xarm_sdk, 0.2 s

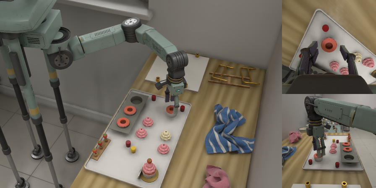R 772 -131 886, 0 0 -100, 39 -92 0, 67. Camera 783 -1217 1940, -10 73 -68, 99 14 0
arm.set_servo_cartesian([772.3, -131.0, 886.5, -179.9, 0.1, 22.7])
arm.set_gripper_position(478)

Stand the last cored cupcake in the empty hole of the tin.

arm.set_servo_cartesian([772.3, -131.0, 883.0, -179.9, 0.1, 22.7])
